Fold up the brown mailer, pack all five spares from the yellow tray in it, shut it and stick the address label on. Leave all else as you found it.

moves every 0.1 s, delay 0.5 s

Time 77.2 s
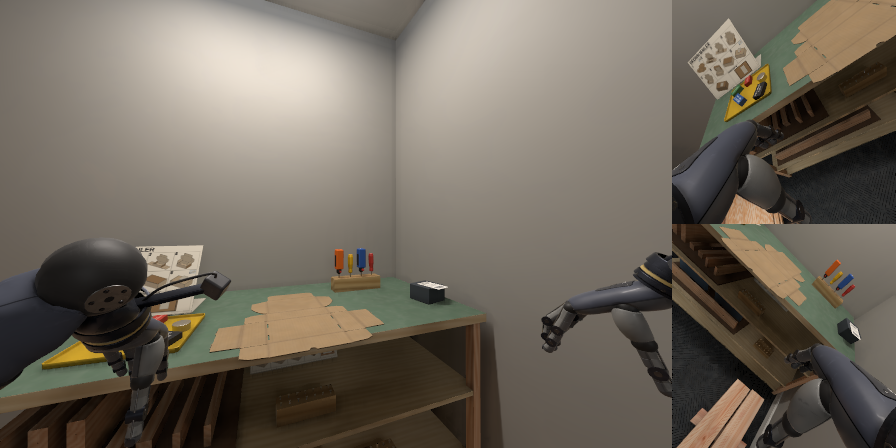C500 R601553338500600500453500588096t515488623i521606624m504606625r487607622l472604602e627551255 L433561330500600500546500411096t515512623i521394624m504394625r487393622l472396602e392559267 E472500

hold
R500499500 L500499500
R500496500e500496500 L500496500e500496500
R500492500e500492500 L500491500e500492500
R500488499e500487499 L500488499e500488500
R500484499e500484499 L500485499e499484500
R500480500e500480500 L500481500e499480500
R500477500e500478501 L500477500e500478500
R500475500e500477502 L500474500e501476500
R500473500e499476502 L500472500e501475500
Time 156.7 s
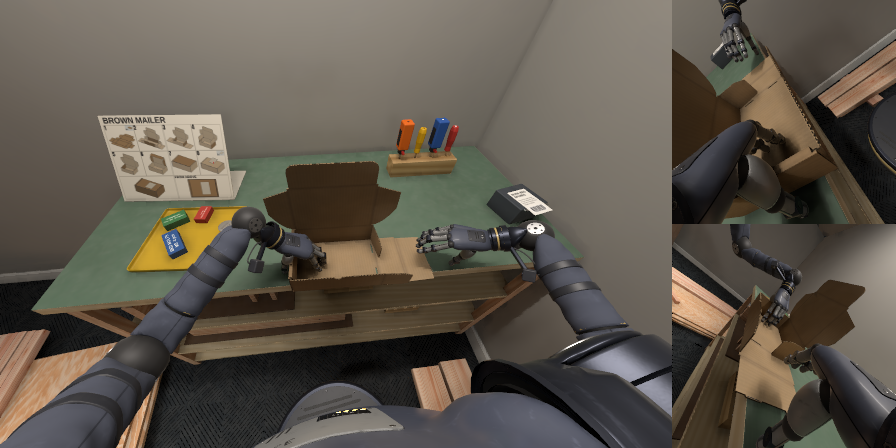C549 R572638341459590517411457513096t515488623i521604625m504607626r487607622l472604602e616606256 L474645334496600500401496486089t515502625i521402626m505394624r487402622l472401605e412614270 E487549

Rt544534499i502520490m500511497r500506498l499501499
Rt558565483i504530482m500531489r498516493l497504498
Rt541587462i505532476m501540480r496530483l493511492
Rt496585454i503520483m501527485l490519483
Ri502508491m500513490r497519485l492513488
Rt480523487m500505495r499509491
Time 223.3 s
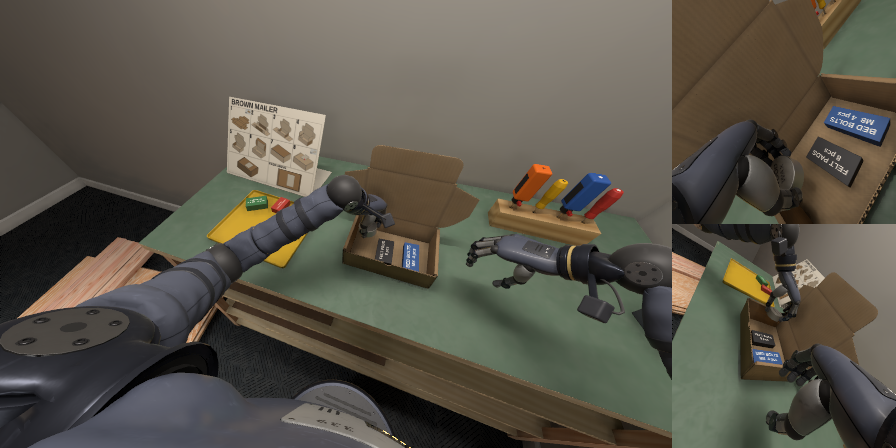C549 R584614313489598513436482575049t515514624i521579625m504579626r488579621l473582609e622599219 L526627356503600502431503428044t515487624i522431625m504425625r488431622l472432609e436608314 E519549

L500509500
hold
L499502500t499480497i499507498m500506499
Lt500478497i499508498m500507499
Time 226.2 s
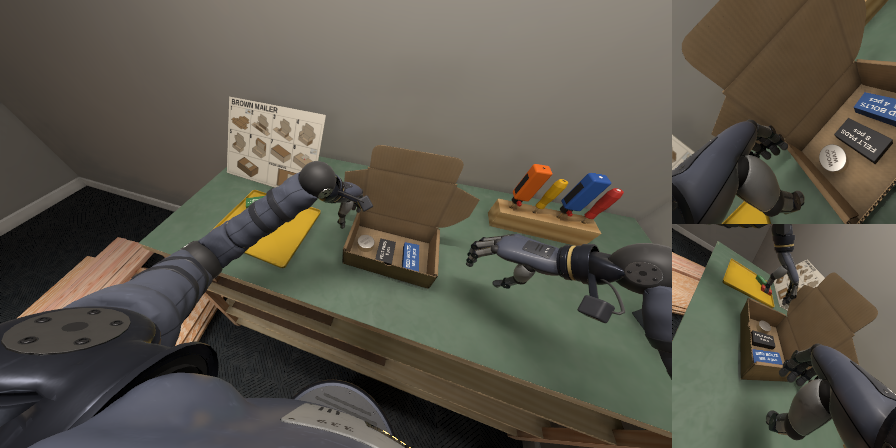C549 R584614313489598513436482575049t515514624i521579625m504579626r488579621l473582609e623599219 L507617361502600503444504417060t515491625i521416626m504416626r487415622l473413609e424605314 E519549

L454500523500487501500
L454500524500487501500
L455500525500487500500
L455500525500487500500
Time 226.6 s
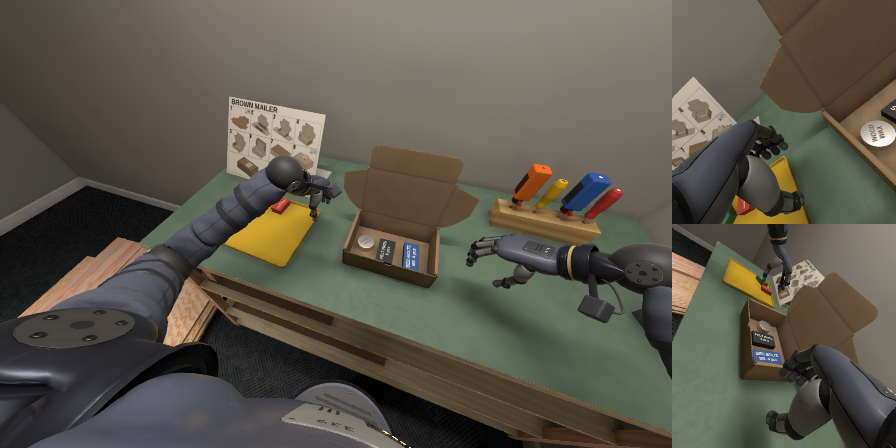C549 R584614313488598513436482575049t515514624i521579625m504579626r488579621l473582609e623599219 L486617369501600503462503407060t515491625i521416626m504416626r487415622l473413609e410602309 E519549

L456500526500487500500
L457500528501487501500
L458502529501487501500
L459506528500487500500
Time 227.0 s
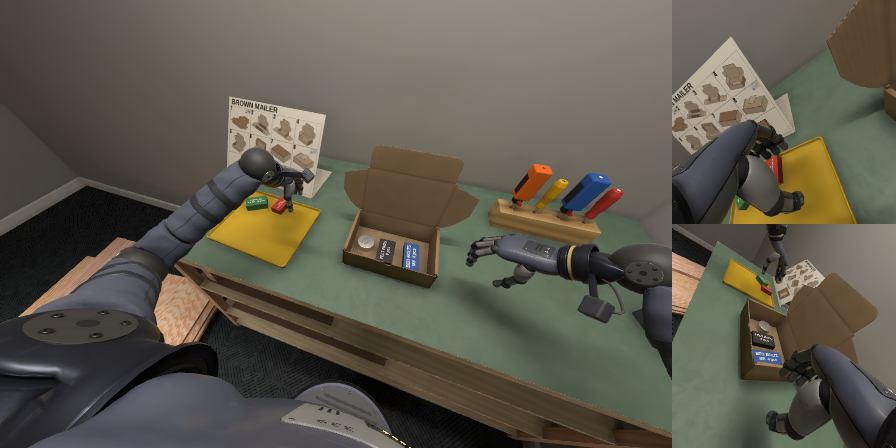C549 R584614313489598513436482575049t515514624i521579625m504579626r488579621l473582609e623599219 L465617379501600503481503402060t515491625i521416626m504416626r487415622l473413609e401598306 E519549

L463516526500488500500
L469528523501490501500
L479528516501493501500
L491515507
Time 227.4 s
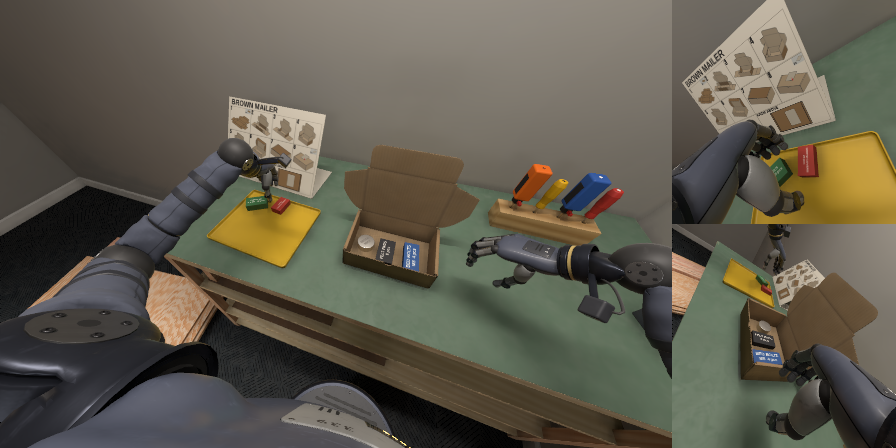C549 R584614313489598513436482575049t515514624i521579625m504579626r488579621l473582609e623599219 L446618391500600503501503400060t515491625i521416626m504416626r487415622l473413609e398595305 E519549

hold
L501500499
hold
hold
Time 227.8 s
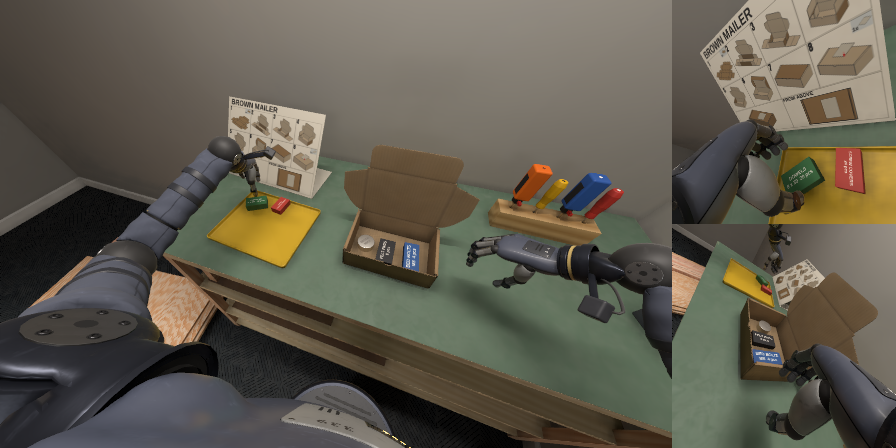C549 R584614313489598513436482575049t515514624i521579625m504579626r488579621l473582609e623599219 L430624402499600503519503402060t515491625i521416626m504416626r487415622l473413609e399595306 E519549

hold
L501501500
hold
hold
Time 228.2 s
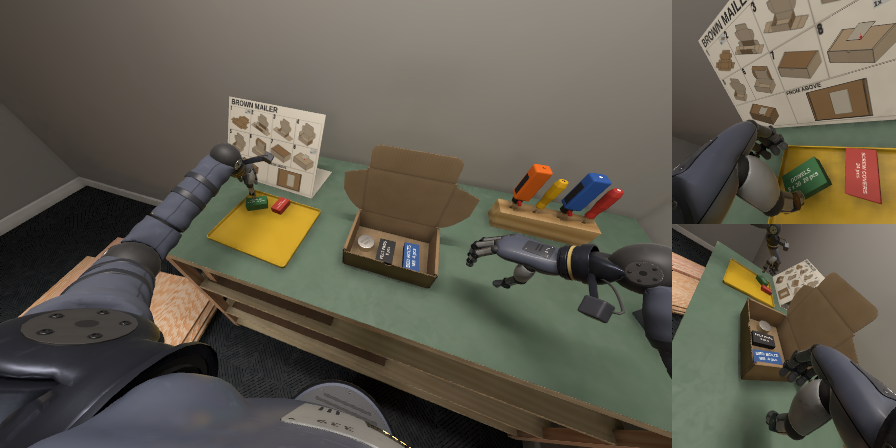C549 R584614313489598513436482575049t515514624i521579625m504579626r488579621l473582609e623599219 L427628404499600503521503402060t515491625i521416626m504416626r487415622l473413609e400596306 E519549

hold
L499512499500501500500t500501500i500499500m500499500r500499500l500499500
L499524498
L499530498500501500500i500499500e499506494
L500528500
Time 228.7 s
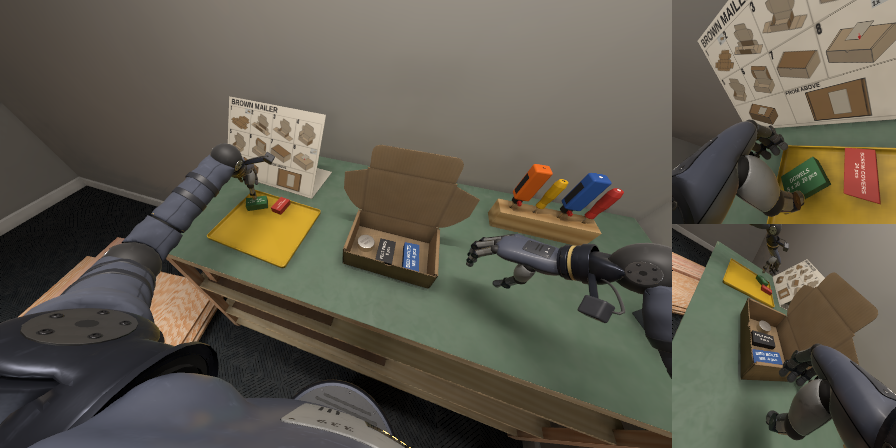C549 R584614313489598513436482575049t515514624i521579625m504579626r488579621l473582609e623599219 L427629404499600503521504402060t515491625i521416626m504416626r487415622l473413609e400596306 E519549

L500522500
L500514500
L500507500
hold
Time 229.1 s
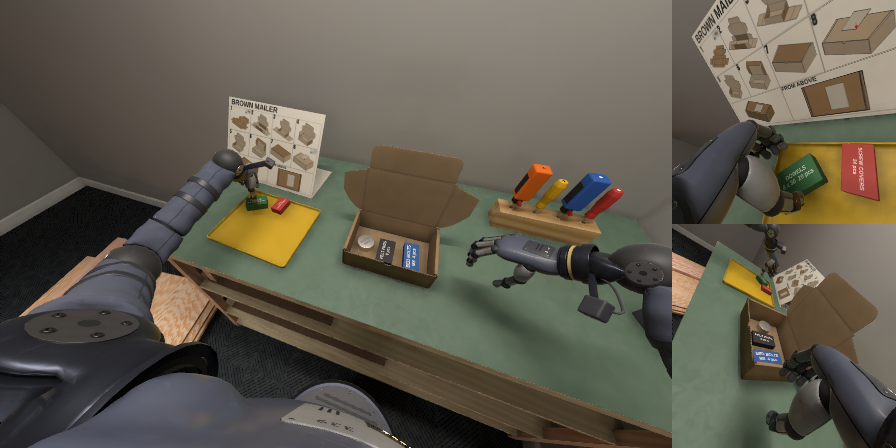C549 R584614313489598513436482575049t515514624i521579625m504579626r488579621l473582609e623599219 L427634404499600503520503402061t515491625i521416626m504415626r487415622l473412609e400597305 E519549

hold
hold
hold
hold
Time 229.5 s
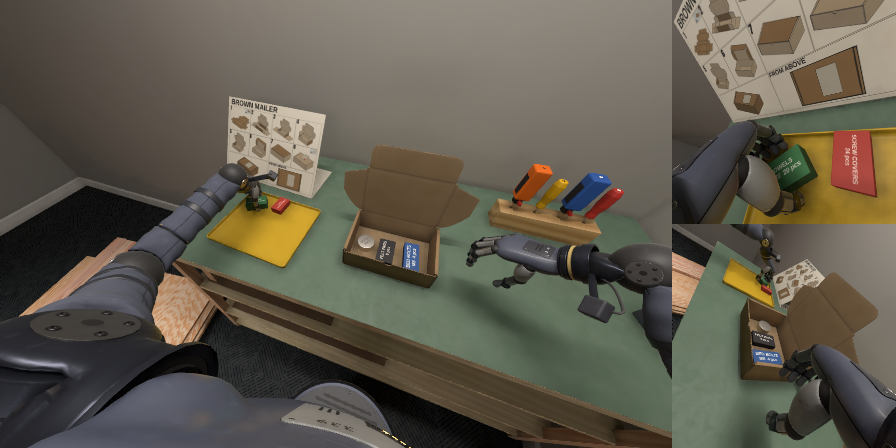C549 R584614313489598513436482575049t515514624i521579625m504579626r488579621l473582609e623599219 L427643404499600503520503402062t515492625i521415626m504415626r487415622l473412609e401600303 E519549

hold
L499499499
hold
L500500500
hold
Lt500496500i500504500m500504500r500504500l500504500
Lm500505500r500505500
Lt500496500i500504500m500505500r500505500l499504500
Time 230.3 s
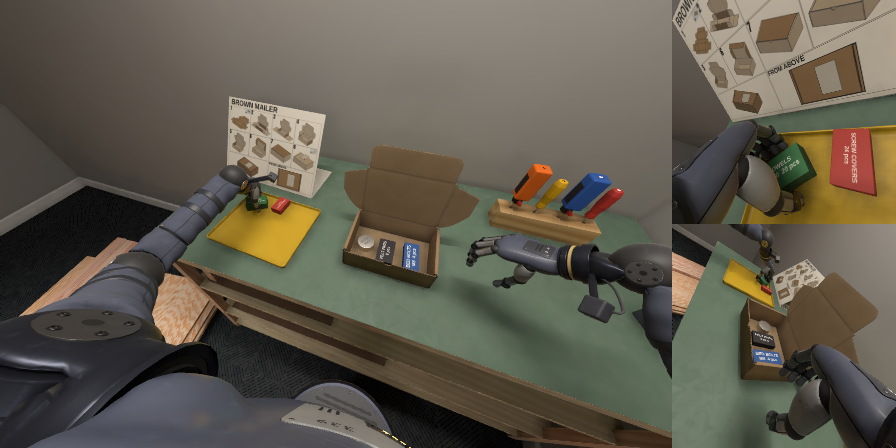C549 R584614313489598513436482575049t515514624i521579625m504579626r488579621l473582609e623599219 L427644403499600503520504402062t515492625i521415626m504415626r487415622l473412609e401600303 E519549

Lt500496500i500505500m500505500r500505500l499504500
Lt500496500i500505500m500506500r500505500l500504500
Lt500496500i500505500m500506500r500505500l500504500
Lt500496500i500506500m500506500r500505500l500504500
Lt500496500i500506500m500506500r500505500l500504500
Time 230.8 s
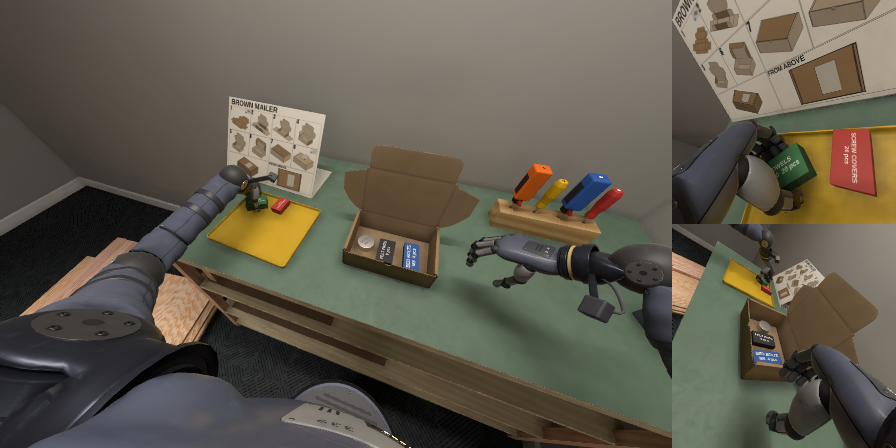C549 R584614313489598513436482575049t515514624i521579625m504579626r488579621l473582609e623599219 L427644404499600503520504402055t515489625i521419626m504419626r487419622l473416609e401600303 E519549

Lt500501500i500506500m500500499r500506500l500504500
Lt500494499i500502499m500501499r500506500l500508500
Lt500485498i500505499m500503499r500502499
Lt501476495i500508498m500506499r500503499
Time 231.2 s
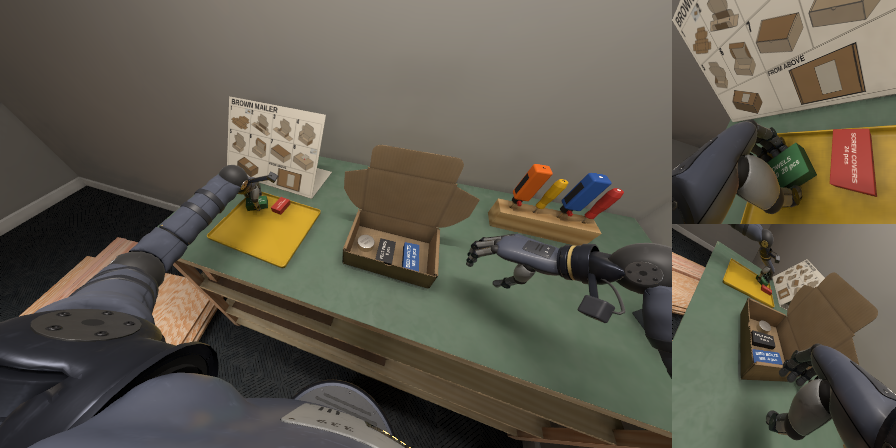C549 R584614313489598513436482575049t515514624i521579625m504579626r488579621l473582609e623599219 L427644404499600503520504402044t515484625i521425626m504426626r487425622l473421609e401600303 E519549

L500496500t501476495i500510498
L500477500t500477495i500513497m500507498r501503499
L501456499500501500500l500502500
L508448494500504500500
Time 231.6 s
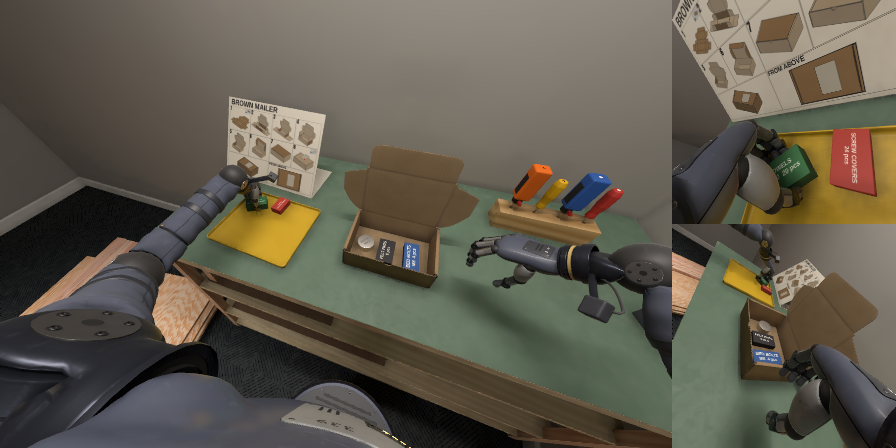C549 R584614313489598513436482575049t515514624i521579625m504579626r488579621l473582609e623599219 L427644404499600503520504402042t516485625i521428625m504428625r487430622l473429609e401600303 E519549

L516451488500508500500
L526462482500513500500
L533473477500517500500
L539486474500520500500
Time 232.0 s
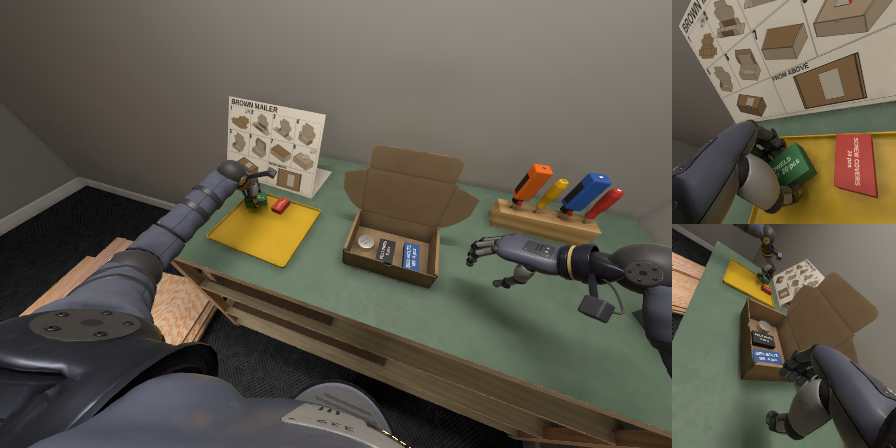C549 R584614313489598513436483575049t515514624i521579625m504579626r488579621l473582609e623599219 L427637403499600503520504402039t516482624i521428625m504428625r487429622l473430609e400599303 E519549

L543495472500522499500
L546500471499523499500
L546500472500523500500
L547501473500523500500
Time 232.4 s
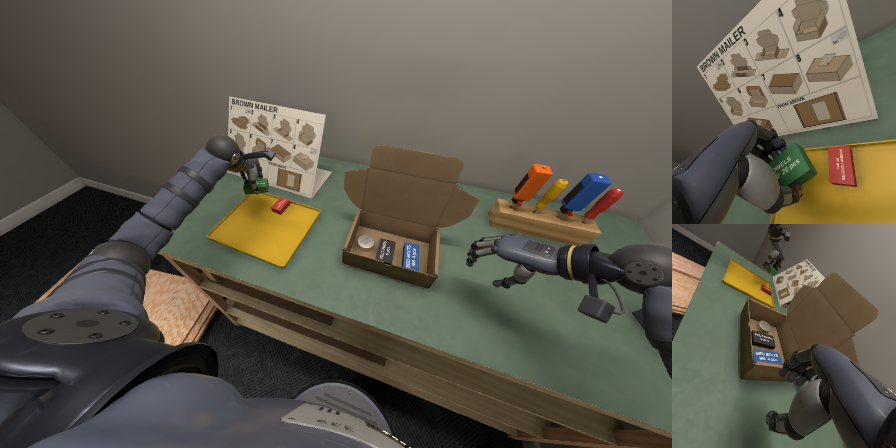C549 R584614313489598513436482575049t515514624i521579625m504579626r488579621l473582609e623599219 L436619398499600504505504400039t516482624i521428625m504429625r488429621l472431610e397593305 E519549

L547501473500522499500t498477495r500502500l501502499
L547500474500522499500
L546499475500522499500
L547499475500522499500m501507498r500503499l501500500
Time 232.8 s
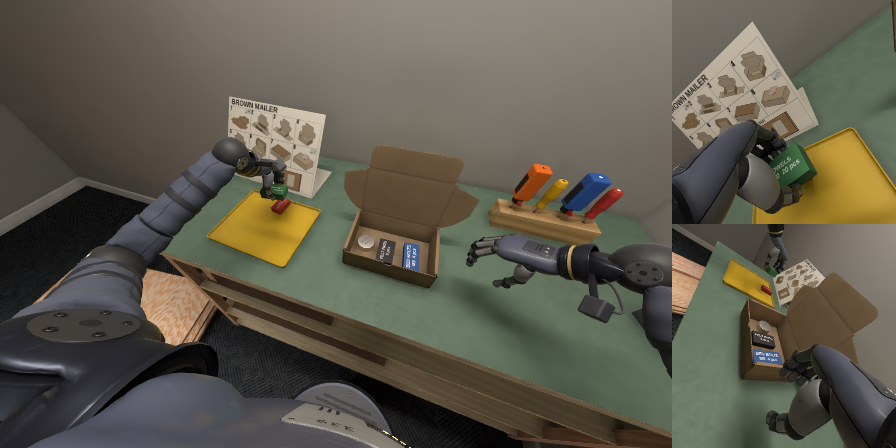C549 R584614313489598513436483575049t515514624i521579625m504579626r488579621l473582609e623599219 L455616385501600504472504404039t516482624i521428625m504429625r488429621l472431610e395594303 E519549

L548500476499523499500
L548500477500523500500
L548500478500522500500t500477495l499500500
L548500478500522499500
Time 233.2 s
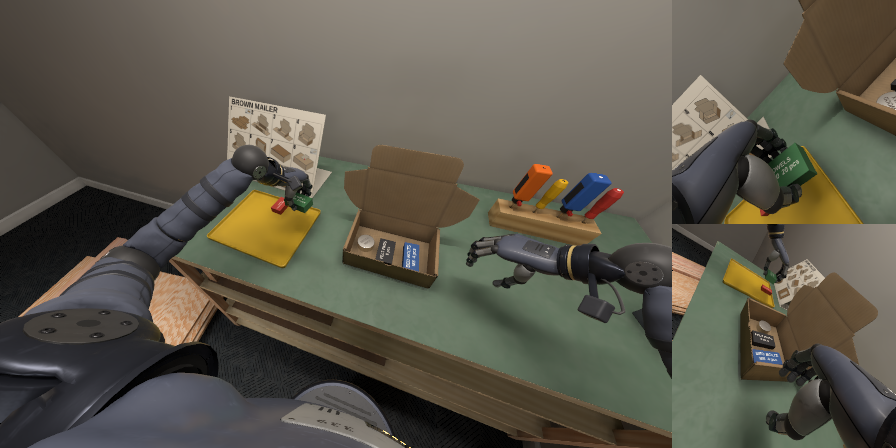C549 R584614313489598513436483575049t515514624i521579625m504579626r488579621l473582609e623599219 L475616374502600505442505419039t515482624i521428625m504429625r487429622l473432609e400596305 E519549

L549500479500522499500
L549500480500522499500
L549499481500522499500
L550499481500522499500
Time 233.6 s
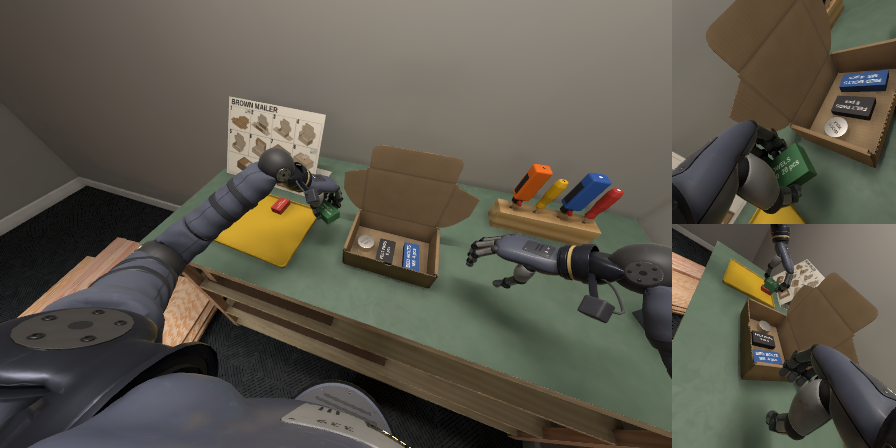C549 R584614313489598513436483575049t515514624i521579625m504579626r488579621l473582609e623599219 L496616363504600503418505443039t515482624i521428625m504428625r487429622l474431609e409599310 E519549

L550500482500522499500
L550500483500522499500
L550502484500522499500
L548510485500521499500
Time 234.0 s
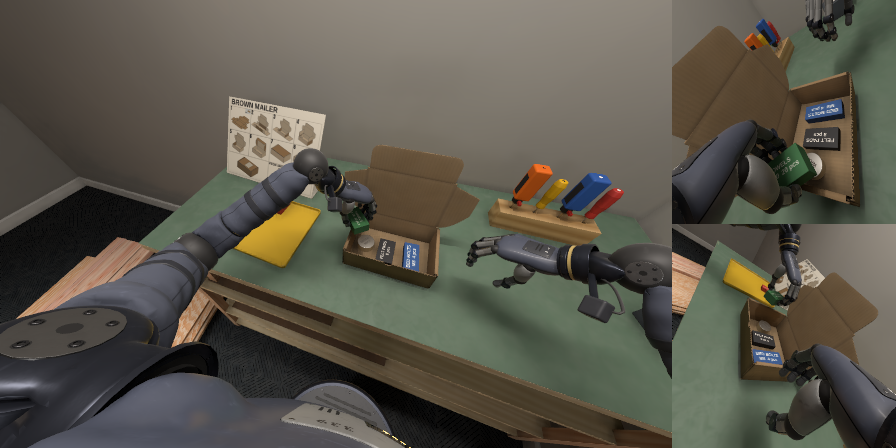C549 R584614313489598513436483575049t515514624i521579625m504579626r488579621l473582609e623599219 L517616354505600502404506474039t515482624i521428625m504428625r487429622l473431609e424601317 E519549

L543517487500519499500
L526513492500511499500
hold
hold
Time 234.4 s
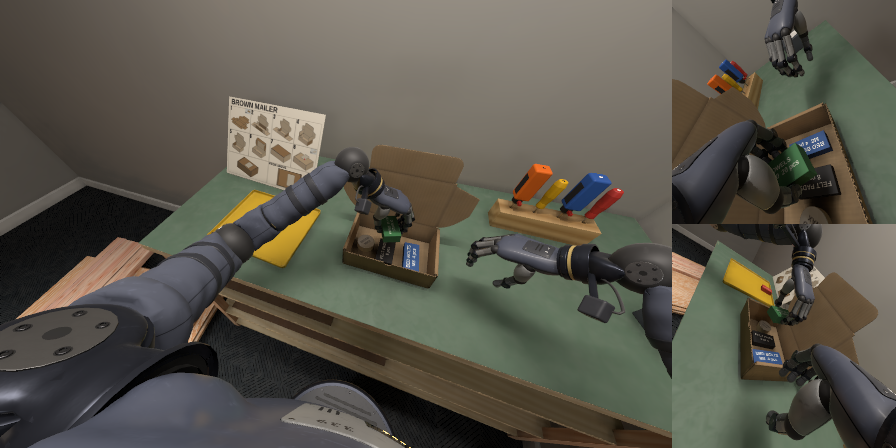C549 R584614313489598513436483575049t515514624i521579625m504579626r488579621l473582609e623599219 L540616346506600500400506507039t515482624i521428625m504428625r487429622l473431609e443600322 E519549

hold
L499500500500500500500
hold
L501507499
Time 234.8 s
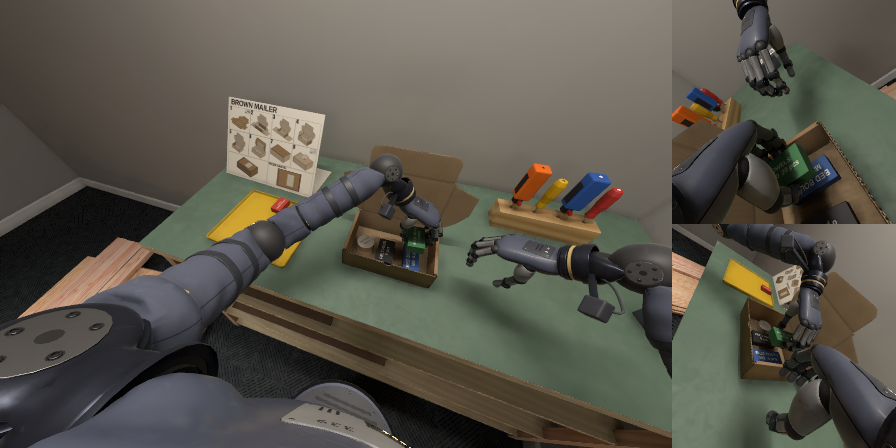C549 R584614313488598513436482575049t515514624i521579625m504579626r488579621l473582609e622599219 L554622342506600498405507529039t515482624i521428625m504428625r487429622l473431609e459598322 E519549

L502519498
L501529497
L500531499
L500527500
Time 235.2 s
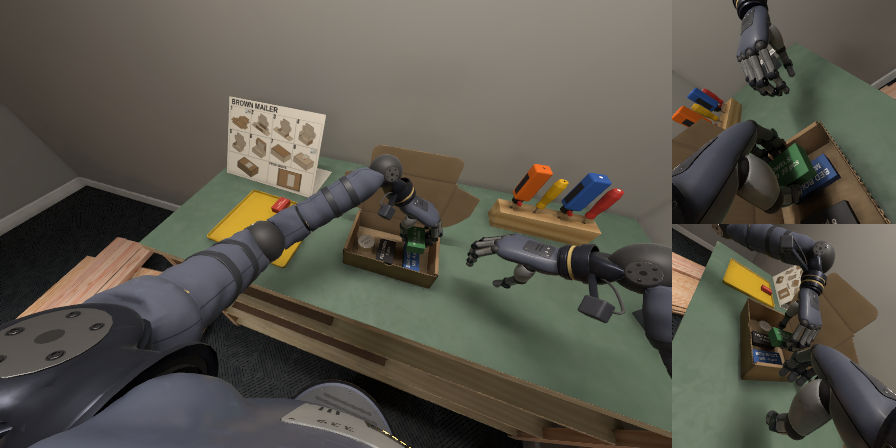C549 R584614313489598513436482575049t515514624i521579625m504579626r488579621l473582609e623599219 L554622342507600498405507529039t515482624i521428625m504428625r487429622l473431609e460598322 E519549

L500518500
L500509499
L500503500t501477495
hold
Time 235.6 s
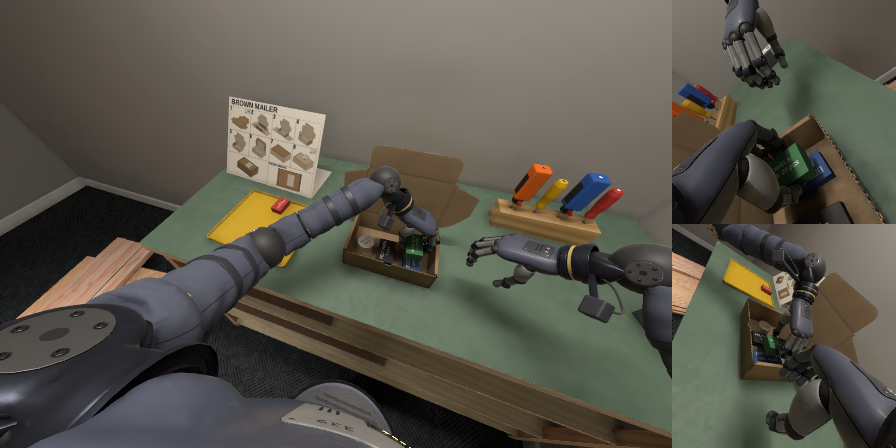C549 R584614313489598513436482575049t515514624i521579625m504579626r488579621l473582609e623599219 L555631341507600498405507529039t515482624i521428625m504428625r487429622l473431609e460601320 E519549

hold
Lt501482496i499509498m500506498r500502499
Lt500494499i500503499m500502499r500501500
Lt500501500i500499500m500499500r500499500l500499500
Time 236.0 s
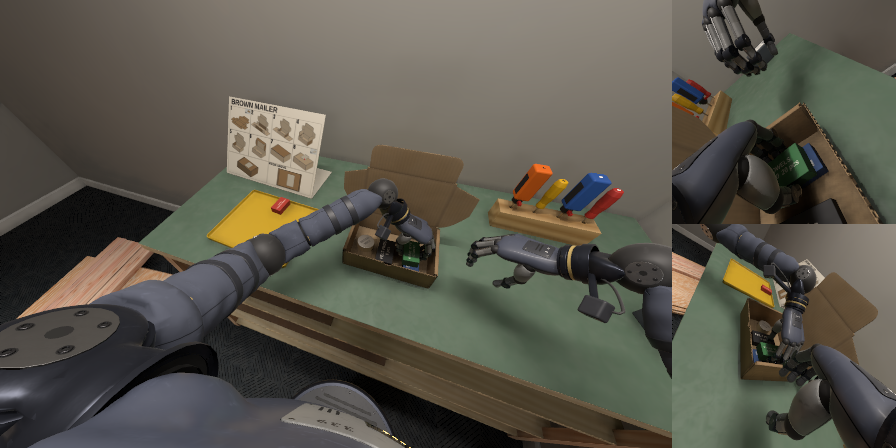C549 R584614313489598513436482575049t515514624i521579625m504579626r488579621l473582609e622599219 L555638341507600498405507529039t515482624i521428625m504428625r487429622l473431609e460604318 E519549

Lt500502500i500498500m500498500r500498500l500497500
Lt500503500i500497500m500497500r500496500l500496500
Lt500503500i500496500m500496500r500495500l500495500
Li500495500m500494500r500493500l500491500
Lt499500500i500496500
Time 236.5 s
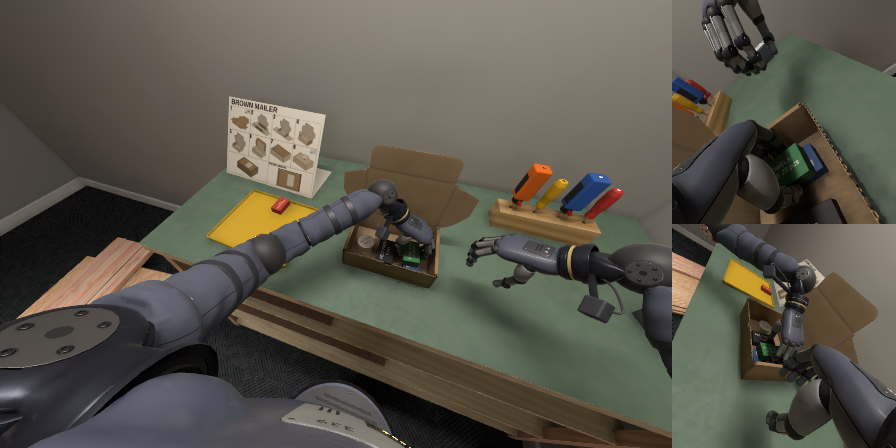C549 R584614313489598513436482575049t515514624i521579625m504579626r488579621l473582609e622599219 L555638341507600498405507529041t516484624i521428625m504428625r487428622l473431609e460604318 E519549

Ll500494500
Ll500497500
L500496500
L500477500m500499500
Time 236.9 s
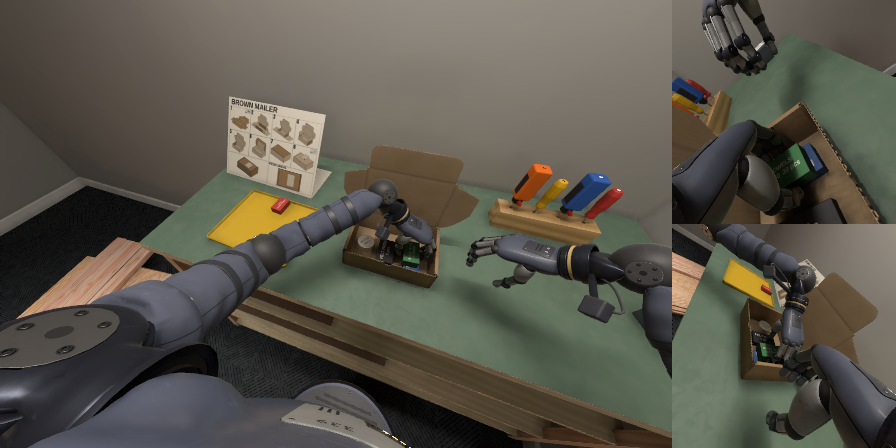C549 R584614313489598513436482575049t515514624i521579625m504579626r488579621l473582609e623599219 L555638341507600498405507529048t516487624i521424625m504424625r487424622l473426609e460604318 E519549

L497458501
L484455507502500500500
L469463513503501500500
L458478518504501499500
L453490521505501499500
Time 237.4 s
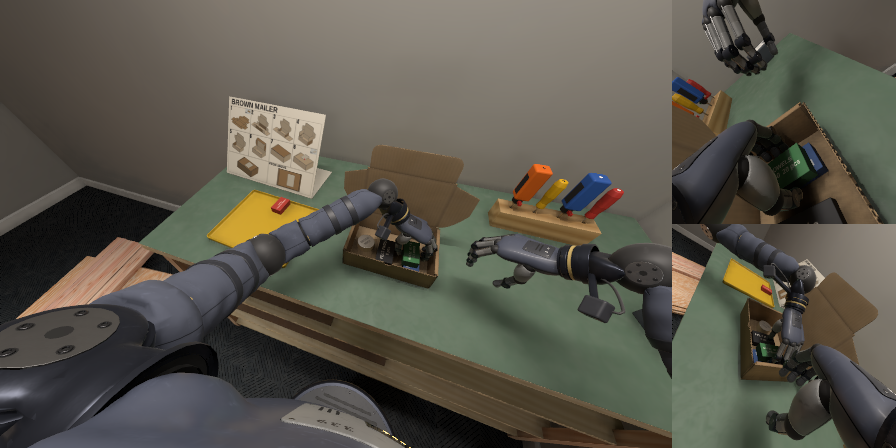C549 R584614313489598513436482575049t515514624i521579625m504579626r488579621l473582609e623599219 L555637341507600498405507529051t515487624i521421625m504421625r487420622l473418609e460604318 E519549

L451498522505501499500
L452499522505502499500
L452501522504502499500
L451500523505501499500
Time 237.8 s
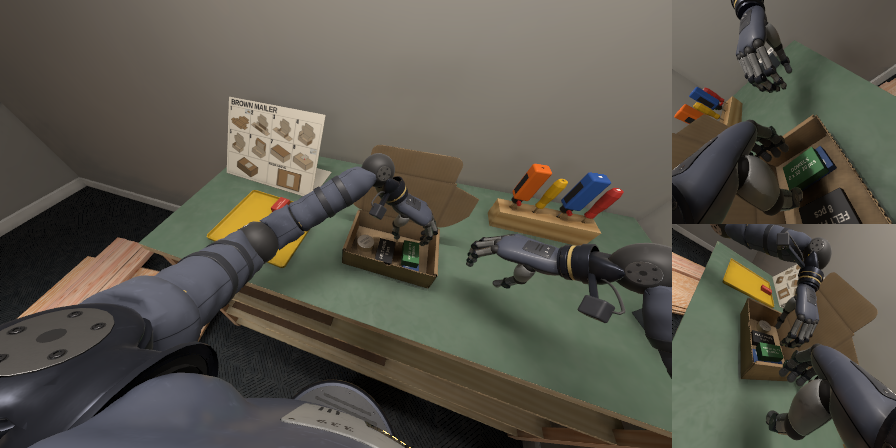C549 R584614313488598513436482575049t515514624i521579625m504579626r488579621l473582609e622599219 L548620344507600501405506530052t515487624i521420625m504420625r487420622l473418609e454598323 E519549

L451501523505501499500
L452500523505501499500
L452500524505501499500
L453500525505501499500
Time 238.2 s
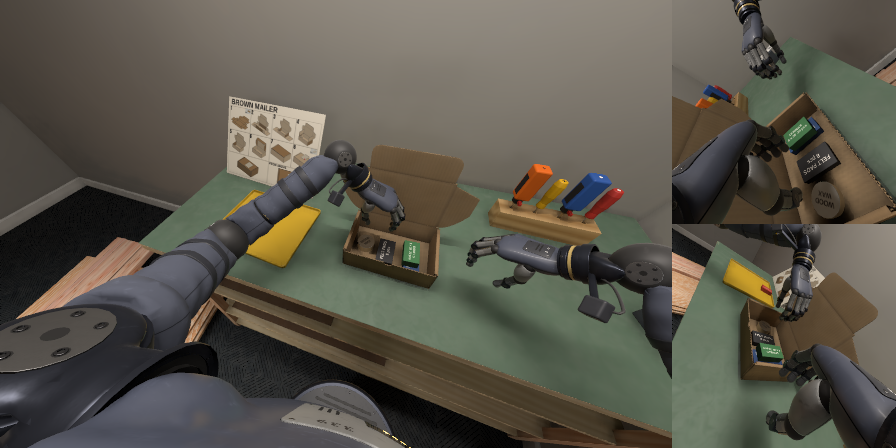C549 R584614313488598513436482575049t515514624i521579625m504579626r488579621l473582609e623599219 L527617354509599509405506532052t515487624i521420625m504420625r487420622l473418609e438598323 E519549

L453501525505501499500e474490494
L453501525505501499500
L453500526505501499500
L453500526505501499500
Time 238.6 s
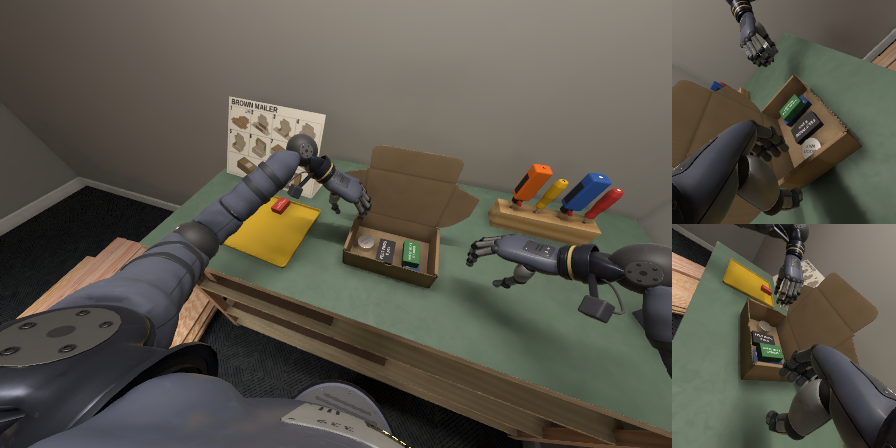C549 R584614313488598513436482575049t515514624i521579625m504579626r488579621l473582609e623599219 L506617364512598516406506534052t515487624i521420625m504420625r487420622l473418609e423596320 E519549

L454500527505501499500
L454501527505501499500
L456504528505501499500
L458510527505500499500
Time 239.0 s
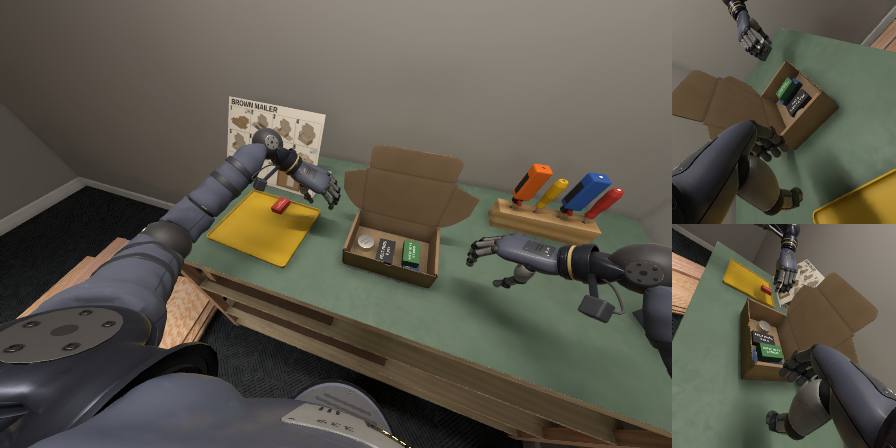C549 R584614313488598513436482575049t515514624i521579625m504579626r488579621l473582609e623599219 L485617376514596523407505536052t515487624i521420625m504420625r487420622l473418609e411592317 E519549

L464523524504500499500
L472532520504501499500
L485524512
L496509504501500501500
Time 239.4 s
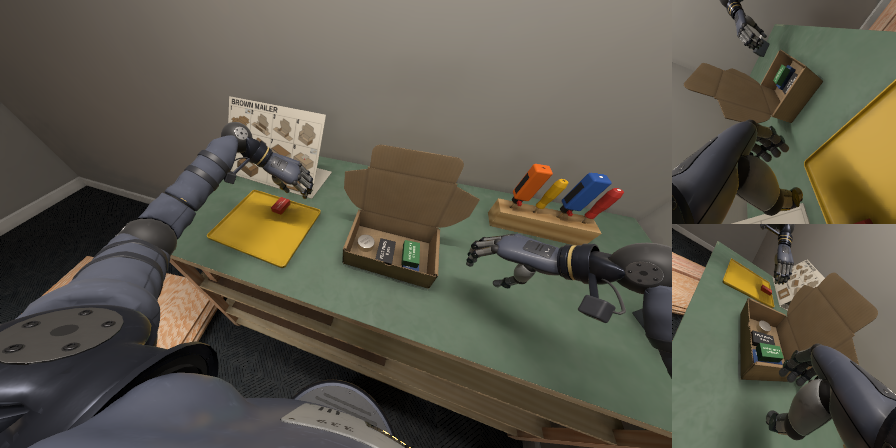C549 R584614313489598513436482575049t515514624i521579625m504579626r488579621l473582609e623599219 L465617388517594530407504538052t515487624i521420625m504420625r487420622l473418609e406589316 E519549

hold
hold
L499511499t500504500i500495500m500496500r500496500l499495500
L498524499t500505500i500494500m500495500r500495500l500497501
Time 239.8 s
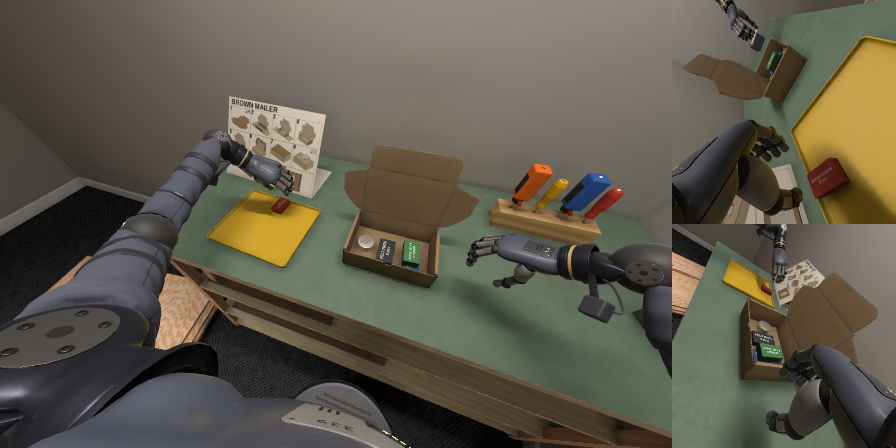C549 R584614313489598513436482575049t515514624i521579625m504579626r488579621l473582609e623599219 L450626398519591536408504539052t515487624i521420625m504420625r487420622l473418609e408588318 E519549

L499530499
L500529499m500498500l500498500
L500522499
L500514499
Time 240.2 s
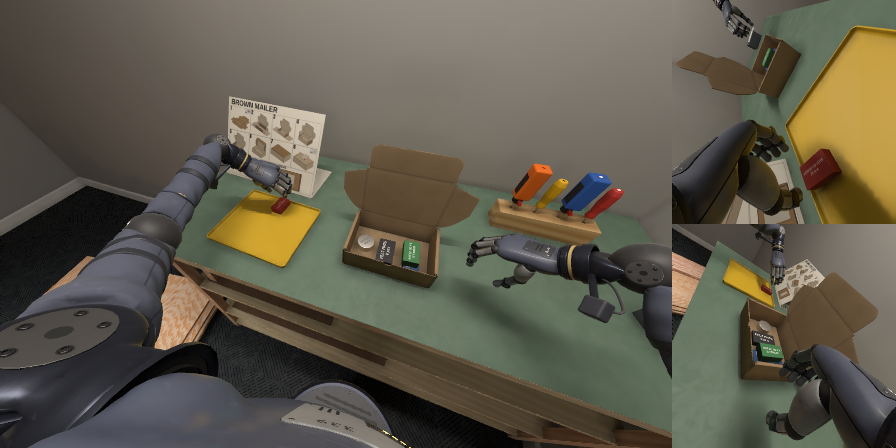C549 R584614313489598513436482575049t515514624i521579625m504579626r488579621l473582609e623599219 L448629400519591537408503539052t515487624i521420625m504420625r487420622l473418609e409588318 E519549

L500507500
hold
hold
hold
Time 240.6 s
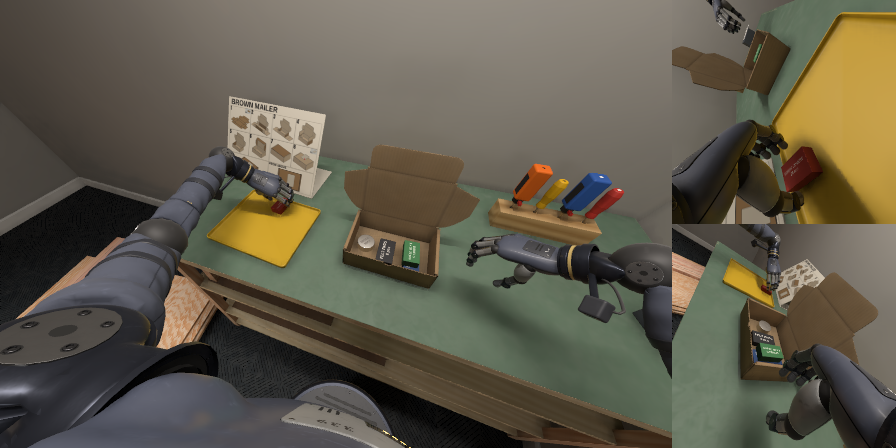C549 R584614313489598513436483575049t515514624i521579625m504579626r488579621l473582609e623599219 L448640399519591536408503539061t515491624i521415625m504415625r487415622l473414610e412592317 E519549

Lt500495500i500505500m500505500r500505500l500505500
hold
Lt500495500i500505500m500505500r500505500l500504500
Lt500496500i500505500m500505500r500505500l500504500
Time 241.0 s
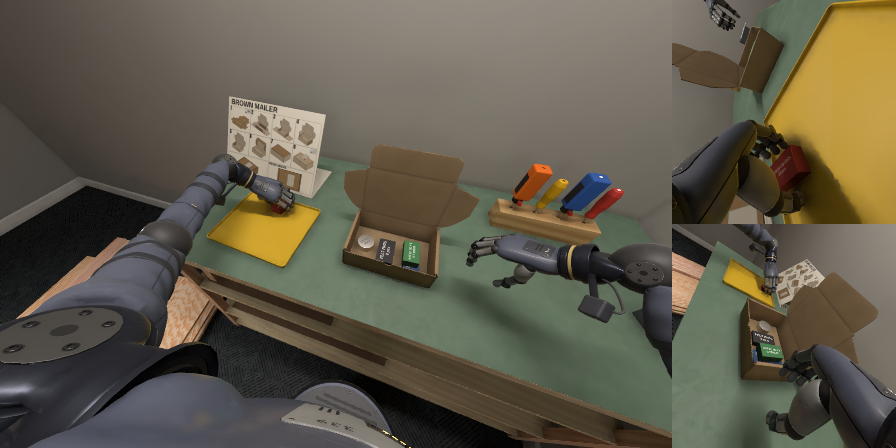C549 R584614313489598513436482575049t515514624i521579625m504579626r488579621l473582609e623599219 L448644399519591536408503539062t515492624i521415625m504415625r487415622l472412609e413593317 E519549

Lt500496500i500505500m500505500r500505500l500504500
Lt500496500i500505500m500505500r500505500l500504500
Lt500496500i500505500m500505500r500505500l500504500
Lt500496500i500505500m500505500r500505500l500504500
Lt500496500i500505500m500505500r500505500l500504500
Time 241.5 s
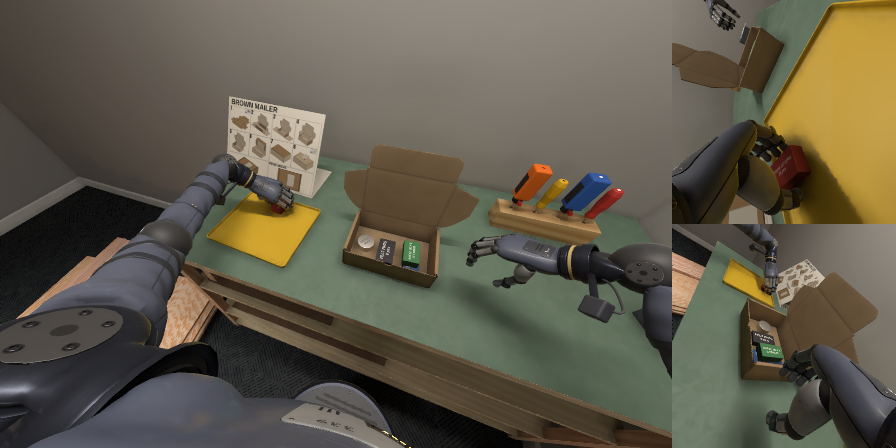C549 R584614313489598513436482575049t515514624i521579625m504579626r488579621l473582609e623599219 L448644399519591536408503539051t515487624i521420625m504420625r487420622l473418609e413593317 E519549

Lt500501500i500505500m499500500r500505500l500504500
Lt500499500i500501500m500501500r500505500l500506500
Lt501490498i500503499m500502499l500506500
Lt501481496i499506498m500505498
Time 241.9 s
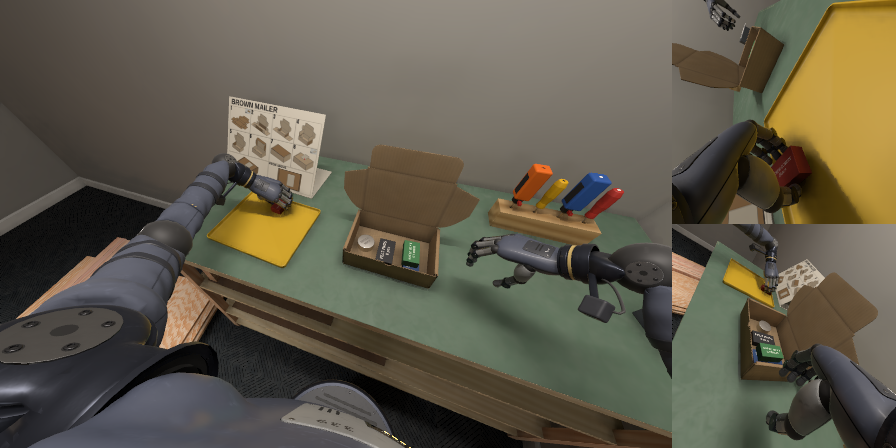C549 R584614313489598513436482575049t515514624i521579625m504579626r488579621l473582609e623599219 L448644399519591536408503539040t515482624i521427625m504427625r487427622l473423609e413593317 E519549

Lt502476494i499510497m500506498r500501500
L500488500t501479495
L500467500t501479495i500512497m501507498r501503499
L504453497t500480495e485486499
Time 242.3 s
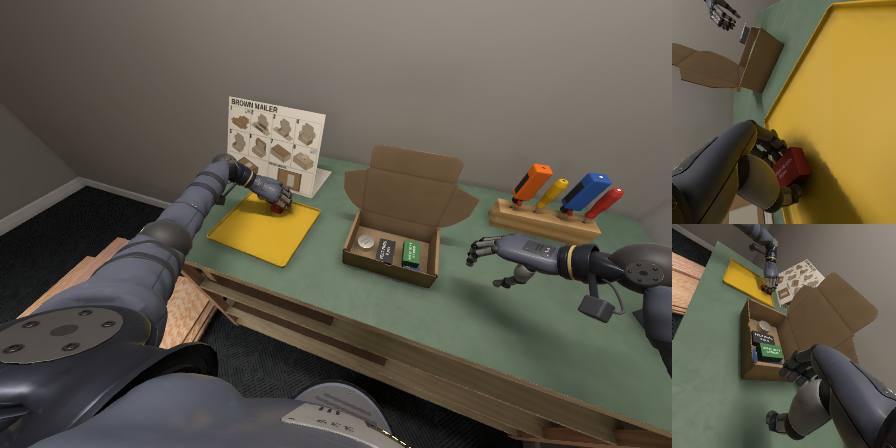C549 R584614313489598513436482575049t515514624i521579625m504579626r488579621l473582609e623599219 L448644399519591536408503539038t515482625i521430626m504428625r487432622l473429609e413593317 E519549

L511450492r501504499
L519456485m500507498
L528465480
L535478476500499500500
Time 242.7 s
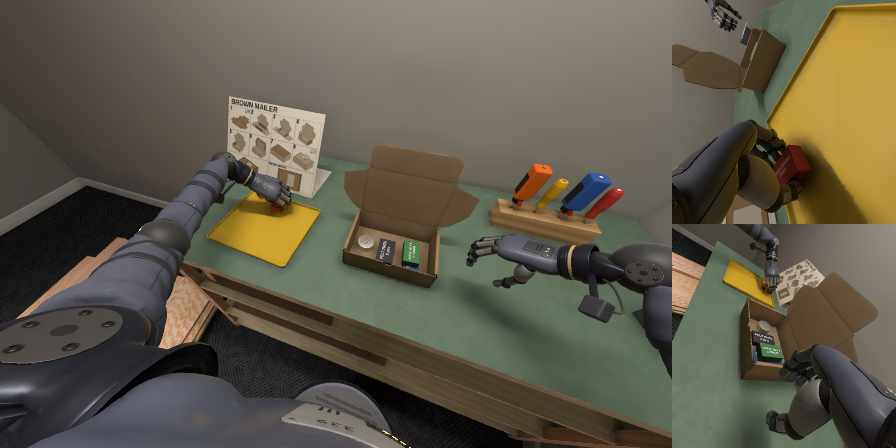C549 R584614313489598513436483575049t515514624i521579625m504579626r488579621l473582609e623599219 L448640399519591536408503539035t516478624i521429625m504429625r487433622l473432609e412592317 E519549

L540490473499498499500
L543498472499498499500
L544500472
L545500472500499500500
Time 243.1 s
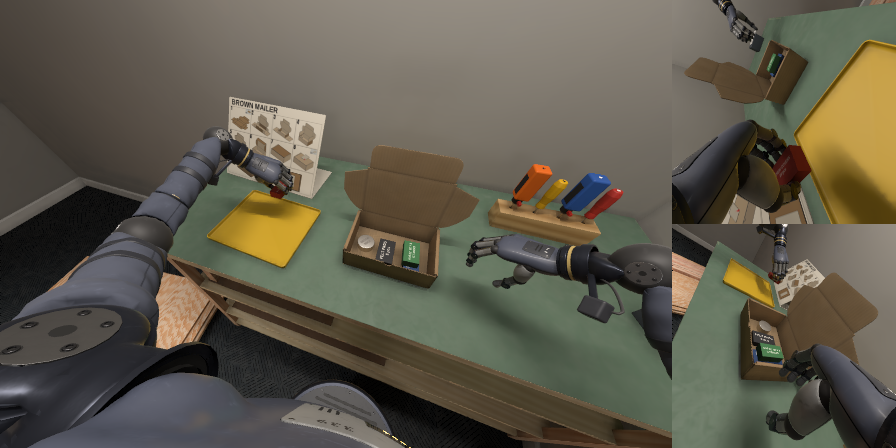C549 R584614313489598513436482575049t515514624i521579625m504579626r488579621l473582609e623599219 L454620395518591537408503539035t516479624i521430625m504429625r488433622l473432609e406588316 E519549

L545500473500498500500e507508500
L545500474e510507502
L545500474500499499500
L546500475500499499500
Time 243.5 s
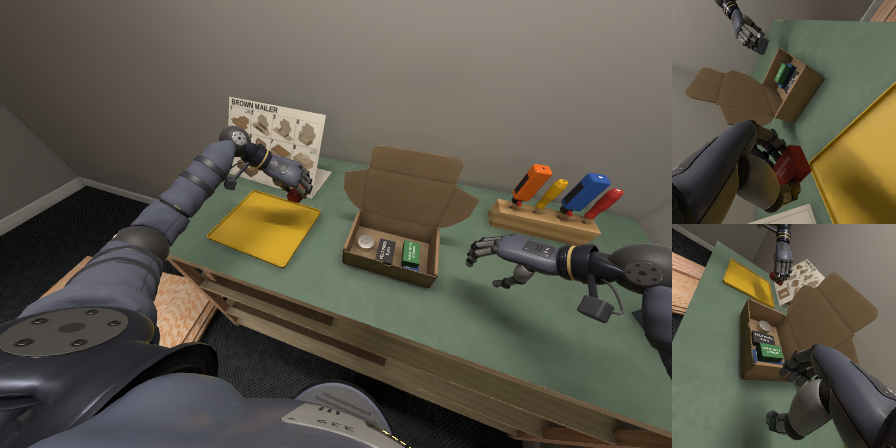C549 R584614313489598513436483575049t515514624i521579625m504579626r488579621l473582609e623599219 L472616383517591537407503536034t516479624i521430625m504429625r488433622l473432609e404591312 E519549

L546500475500498499500
L546499476
L546500475500499500500
L546500476500499500500
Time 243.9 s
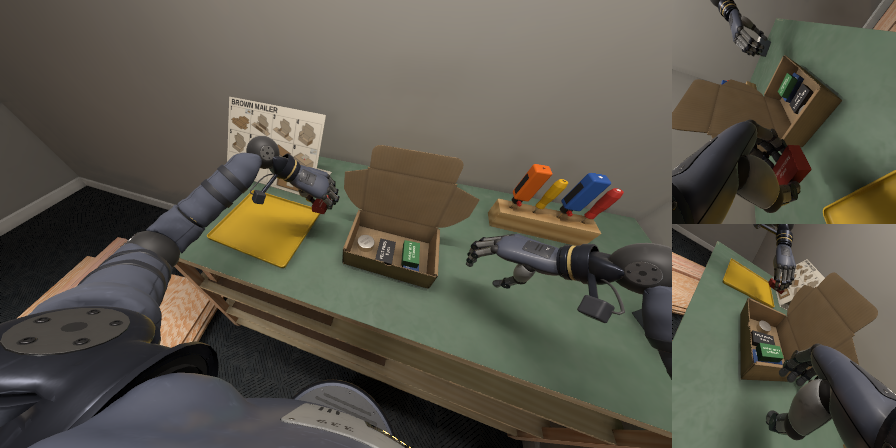C549 R584614313489598513436482575049t515514624i521579625m504579626r488579621l473582609e623599219 L491616371516591537406503534034t515479624i521430625m504429625r488434622l473432609e407595312 E519549

L546500476500498500500
L545506477
L543515479500499500500
L532517484
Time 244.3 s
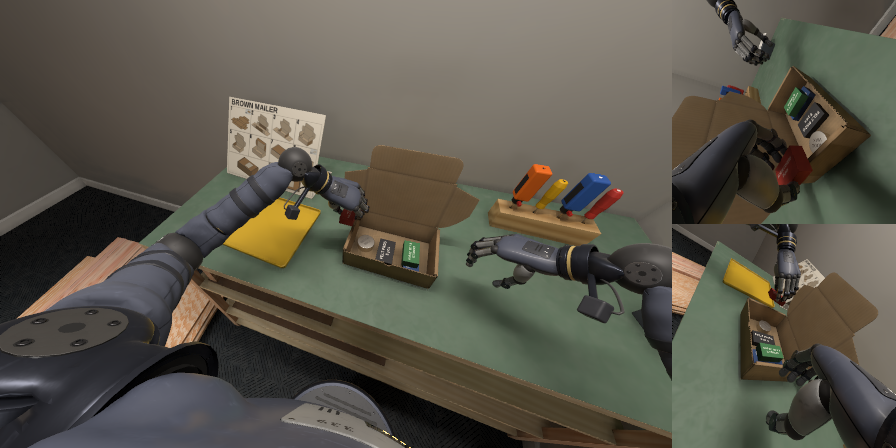C549 R584614313489598513436483575049t515514624i521579625m504579626r488579621l473582609e623599219 L511617360516591537405503532034t514479624i521430625m504429625r488437621l473432609e417599315 E519549

L515509492
L502502498501500499500
hold
hold
